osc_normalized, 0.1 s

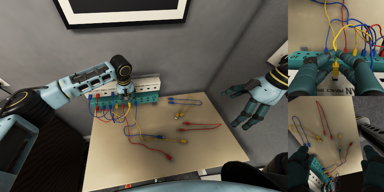R 282 -369 1120, 6 17 -98, -93 36 1, 112, tips 19 -66 131, 19 66 131, -19 66 131, -19 -66 131. L 509 13 977, 7 -1 -100, -1 100 -1, 0, tips 18 4 131, 19 -6 131, -19 -13 131, -19 12 130. Base. Camera 128 -15 1448, 62 -11 -77, -17 -99 0

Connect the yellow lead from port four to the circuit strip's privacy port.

[0.000, 0.000, 0.000, 0.000, 0.000, 0.000, -1.00, 0.000, 0.000, 0.000, 0.000, 0.000, 0.000, 0.000, 0.000, 0.000, 0.000, 0.000, 0.000, 0.014, 0.001, -0.005, 0.000, 0.000, 0.000, 1.00, 0.000, 0.000, 0.000, 0.000, 0.000, 0.000, 0.000, 0.000, 0.000, 0.000, 0.000, 0.000, 0.000, 0.000, 0.000]
